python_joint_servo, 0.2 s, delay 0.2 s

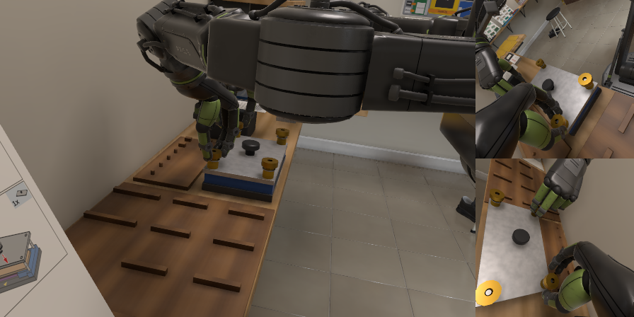R joints 88 54 -90 108 88 -52 0, 485 -145 72, 0 0 -100, 59 81 0, 35, tips 15 21 124, 23 72 125, 6 72 125, -10 40 66, -21 39 60. L joints 89 25 -91 74 125 -75 -72, 485 36 74, 0 0 -100, 45 90 0, 18, tips 18 -29 124, 24 -62 125, 6 -62 125, -10 -43 56, -22 -42 51. Torso joints 342. Base. Camera 330 717 327, 15 -92 -35, -98 -20 10
right.servo_j([1.538, 0.935, -1.563, 1.878, 1.539, -0.914, 0.005])
right.gripper.move(0.035)
right.move_thumb(0.015, 0.021, 0.124)
right.move_index(0.023, 0.072, 0.125)
right.move_middle(0.006, 0.072, 0.125)
right.move_ring(-0.010, 0.040, 0.066)
right.move_little(-0.021, 0.039, 0.060)
left.servo_j([1.559, 0.431, -1.583, 1.294, 2.174, -1.315, -1.256])
left.gripper.move(0.018)
left.move_thumb(0.018, -0.029, 0.124)
left.move_index(0.024, -0.062, 0.125)
left.move_middle(0.006, -0.062, 0.125)
left.move_ring(-0.010, -0.043, 0.056)
left.move_little(-0.022, -0.042, 0.051)
torso.move(0.342)
base.move(0.000, 0.000, 0.000)

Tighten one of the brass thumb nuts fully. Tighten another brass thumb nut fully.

right.servo_j([1.573, 0.936, -1.595, 1.879, 1.558, -0.904, 0.005])
right.move_ring(-0.010, 0.041, 0.065)
right.move_little(-0.021, 0.039, 0.059)
left.servo_j([1.571, 0.349, -1.591, 1.170, 2.223, -1.474, -1.477])
left.gripper.move(0.003)
left.move_thumb(0.017, -0.060, 0.111)
left.move_index(0.021, -0.048, 0.120)
left.move_middle(0.005, -0.050, 0.119)
left.move_ring(-0.011, -0.042, 0.056)
torso.move(0.338)
